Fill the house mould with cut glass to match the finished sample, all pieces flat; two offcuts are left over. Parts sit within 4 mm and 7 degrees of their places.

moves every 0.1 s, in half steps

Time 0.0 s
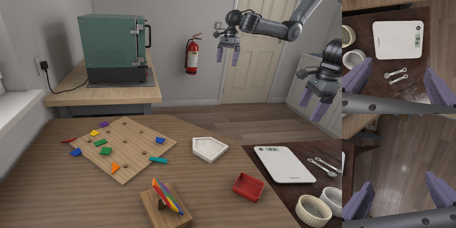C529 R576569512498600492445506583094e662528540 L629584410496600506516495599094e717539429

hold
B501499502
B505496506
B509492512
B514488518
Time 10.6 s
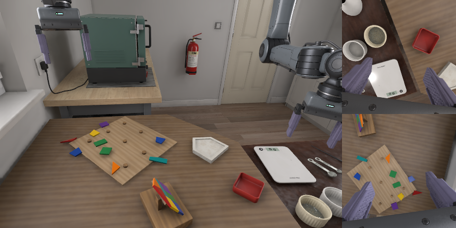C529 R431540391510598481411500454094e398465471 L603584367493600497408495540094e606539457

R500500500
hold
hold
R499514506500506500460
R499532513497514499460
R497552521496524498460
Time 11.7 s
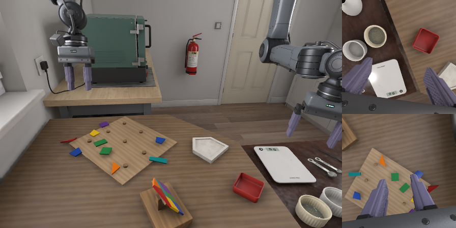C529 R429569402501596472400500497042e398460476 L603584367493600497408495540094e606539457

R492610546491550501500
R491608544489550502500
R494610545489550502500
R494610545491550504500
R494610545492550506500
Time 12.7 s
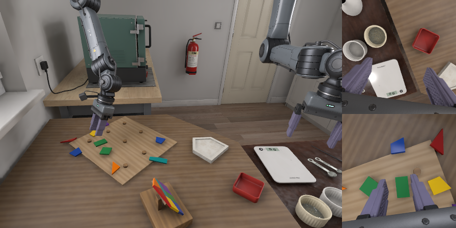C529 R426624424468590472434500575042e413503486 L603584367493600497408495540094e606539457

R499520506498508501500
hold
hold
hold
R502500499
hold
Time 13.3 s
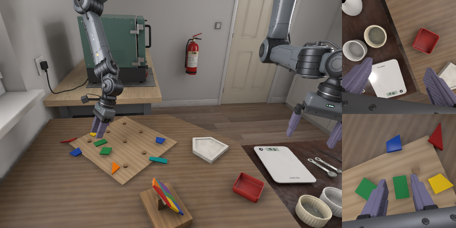C529 R426627425466590472436500577042e415505487 L603584367493600497408495540094e606539457

R502506499
R502514499
R502522499
R500530500
R500532500
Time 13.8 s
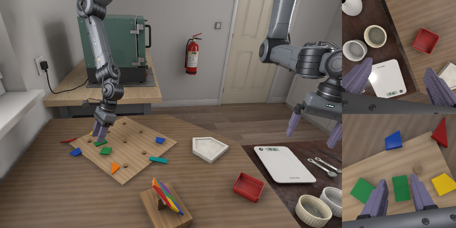C529 R426633425466590472436500577042e418509486 L603584367493600497408495540094e606539457

R500528500501502502500
R502518499
R500510500500500500500
R500506500
hold
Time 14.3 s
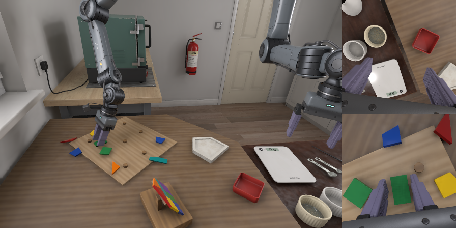C529 R426637425466590473437500578042e421512485 L603584367493600497408495540094e606539457

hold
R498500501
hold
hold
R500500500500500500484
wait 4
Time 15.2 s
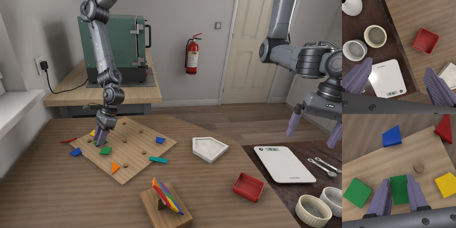C529 R426637425466590473437500578030e421512485 L603584367493600497408495540094e606539457

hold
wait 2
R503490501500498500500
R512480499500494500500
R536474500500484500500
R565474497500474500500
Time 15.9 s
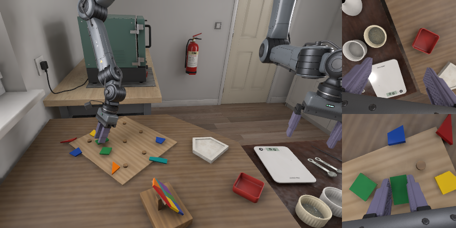C529 R430633425468590471432500574030e419510485 L603584367493600497408495540094e606539457

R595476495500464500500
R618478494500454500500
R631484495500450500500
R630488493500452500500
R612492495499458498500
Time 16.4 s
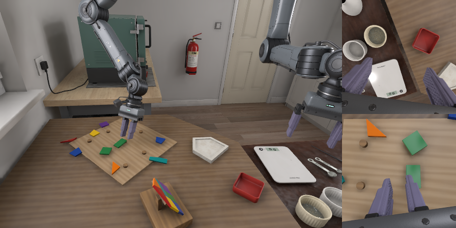C529 R461628423482590460408499540026e422514482 L603584367493600497408495540094e606539457

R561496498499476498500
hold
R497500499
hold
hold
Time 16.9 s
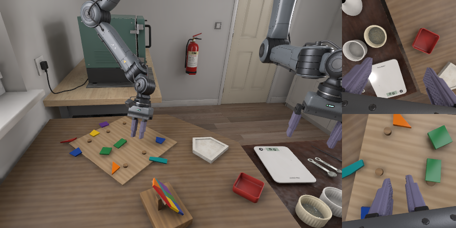C529 R469627423487590458404500530026e423515481 L603584367493600497408495540094e606539457

R487500499502506499516
R473498499503512498500
R452496500506518498500
R438494500508524497500
R431496498507528496500
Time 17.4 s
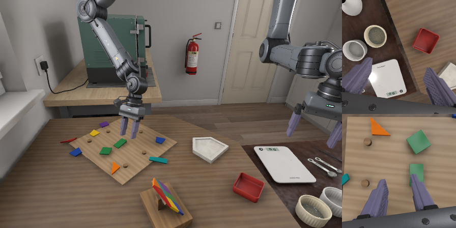C529 R458626422483592465411500545042e420511482 L603584367493600497408495540094e606539457

R432502499507528496500
R452512500506522498500
R474516498503514498500
R493512500503506498500
R498504501502502499500
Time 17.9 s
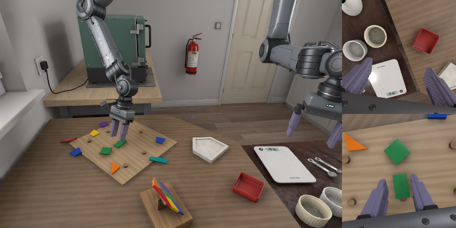C529 R449629423480594472418500557042e418510483 L603584367493600497408495540094e606539457

R500500500
R500500500
R500502500
R500512500
R500522500
R500526500
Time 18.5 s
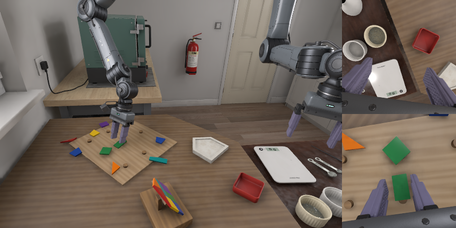C529 R449632423480594472418500558042e420511483 L603584367493600497408495540094e606539457

R500524500
R500518500
R500510500
R500504500
R500502500500502500500
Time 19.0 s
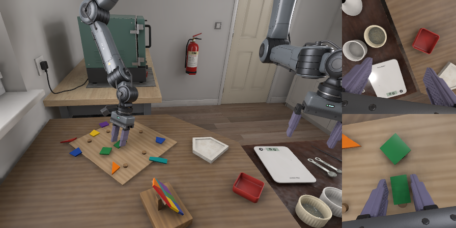C529 R449636423480594472418500558042e422514482 L603584367493600497408495540094e606539457

hold
hold
R501500502500500500483
hold
hold
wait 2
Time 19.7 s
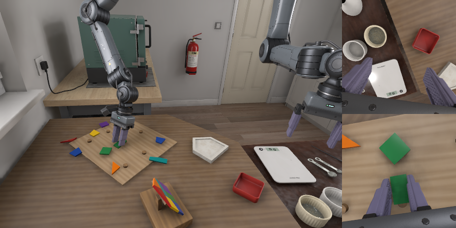C529 R449636423480594472419500558030e422514482 L603584367493600497408495540094e606539457

hold
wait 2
R502490499500498500500
R509478499498494501500
R531474499498484501500
R559474499497476502500
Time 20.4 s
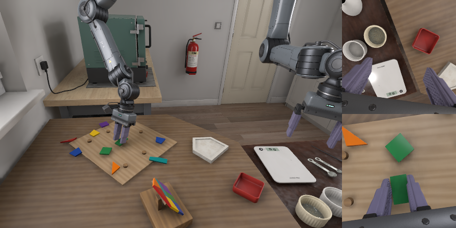C529 R452632423481594470415500553030e421512482 L603584367493600497408495540094e606539457

R589476496495466503500
R610478496494458502500
R618482494494454502500
R619488495494454502500
R620492497494454502500
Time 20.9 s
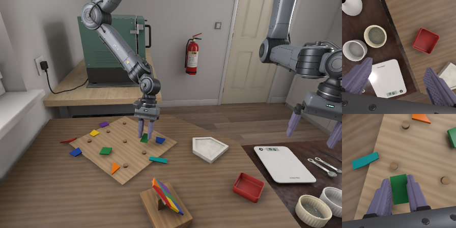C529 R481627421493591460401500517030e426518478 L603584367493600497408495540094e606539457

R620494497493454500500
R621496494494454499500
R621498494494452499500
R622500496493452497500
R620502497493454497500
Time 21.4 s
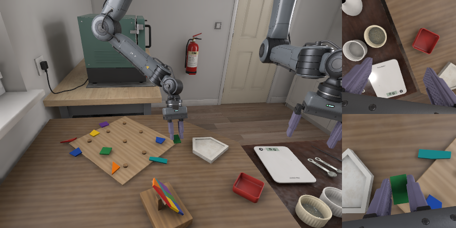C529 R512626420511589456403500476030e438527469 L603584367493600497408495540094e606539457

R620504497495454496500
R619506495495454496500
R610508496495458496500e557522470
R597510498496462498500
R574512499498470497500
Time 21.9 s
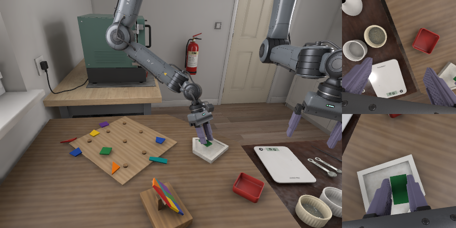C529 R546628419533586461424499435030e454533460 L603584367493600497408495540094e606539457

R551514497498480497500
R524516501499490498500
R508514502500496500500
hold
hold
